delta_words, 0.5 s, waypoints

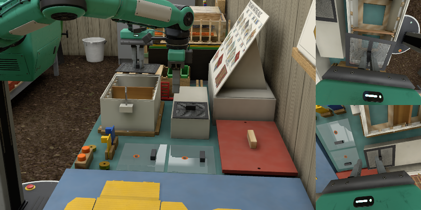R 55 398 1173, -1 100 0, 8 0 100, 40. L -69 387 1386, 0 100 0, -99 0 16, 11. Base. Camera 1344, 0 36 93, 100 0 0

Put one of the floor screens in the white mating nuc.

R right 47 down 39 away 45 tipright 1 L left 10 down 26 away 1 ccw 5 close 11 B500500500
